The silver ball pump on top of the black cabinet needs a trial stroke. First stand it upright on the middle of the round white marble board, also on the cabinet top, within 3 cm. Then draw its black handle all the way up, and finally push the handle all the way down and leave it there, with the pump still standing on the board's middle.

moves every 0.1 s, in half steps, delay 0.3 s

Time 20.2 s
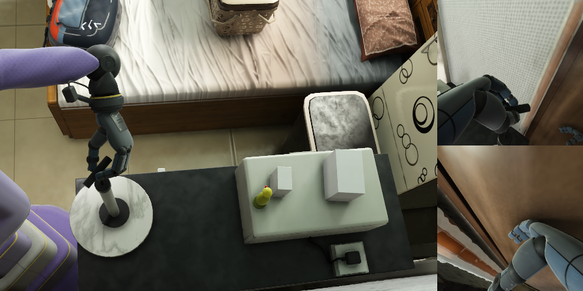C570 R412825214565567536523527407083t517489604i526592607m507592607e317834223 L475729313457563436417500556008t517472605i526449606m507449606e409684336

Lt501500500i500500499m500501500
Lt500502500i500498500m500498500
Lt500503500i500496500m500496500
Lt499509500i500489500m500489500
Lt499518500i500480500m500484501
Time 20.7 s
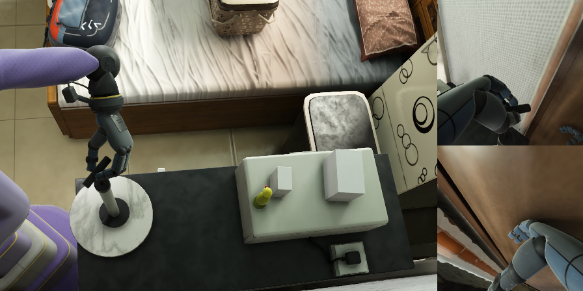C570 R411825214565567536523527407083t517489604i526592607m507592607e317834223 L475730314457563436417500556011t518474605i526448606m507448606e409684336

Lt499514500i500486500m500487500
L496496502t500507500m500493500
Li500498500
hold
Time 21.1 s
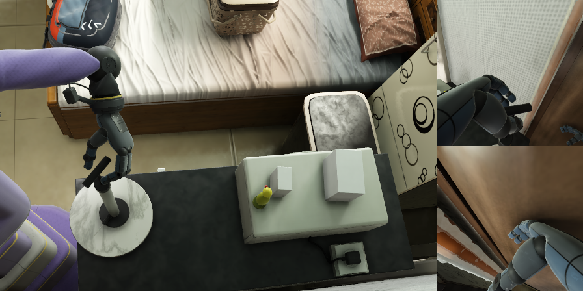C570 R412825214565567536523527407083t517489604i526592607m507592607e317834223 L475730313457563436417500556041t517488606i526432607m507432607e409684336

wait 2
L501492506
L507484515
L513474526
L520462536
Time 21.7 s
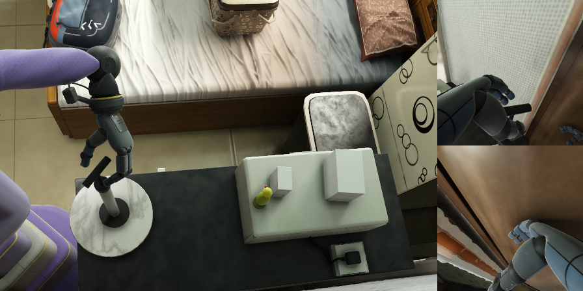C570 R412825214565567536523527407083t517489604i526592607m507592607e317834223 L475730313457563436417500556044t517490605i526430606m507430606e409684336

L527452547
L533442554e536504526
L533440554e542508518
L529444547
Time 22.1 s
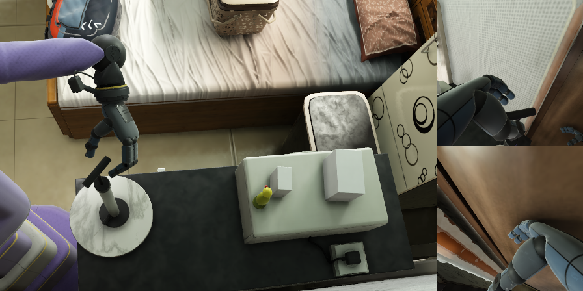C570 R412825214565567536523527407083t517489604i526592607m507592607e317834223 L479723319457563436417500556044t517490605i526430606m507430606e413684340

L522452536
L515462530
L508476519
L501488508
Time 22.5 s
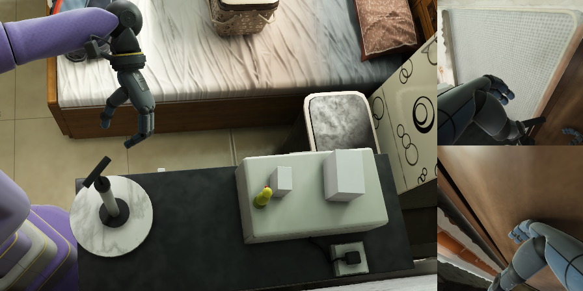C570 R412825214565567536523527407083t517489604i526592607m507592607e317834223 L486713329457564436417500556044t517490605i526430606m507430606e419686344

hold
hold
hold
hold
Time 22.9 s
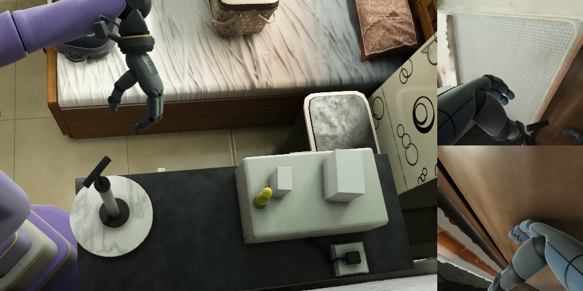C570 R412825214565567536523527407083t517489604i526592607m507592607e317834223 L489708334457563436417500556044t517490605i526430606m507430606e422686348

hold
hold
hold
hold
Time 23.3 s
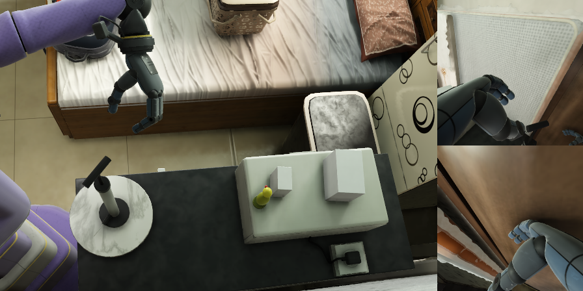C570 R412825214565567536523527407083t517489604i526592607m507592607e317834223 L489708333457563436417500556044t517490605i526430606m507430606e422686348

hold
hold
hold
hold
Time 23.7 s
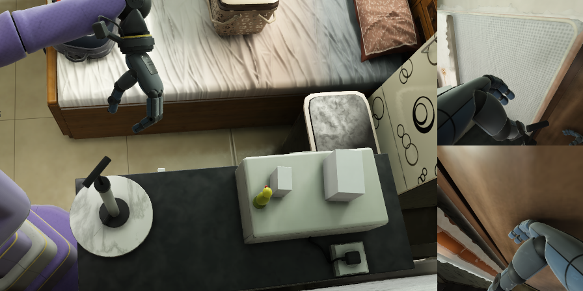C570 R412825214565567536523527407083t517489604i526592607m507592607e317834223 L489708333457563436417500556044t517490605i526430606m507430606e422686348

done
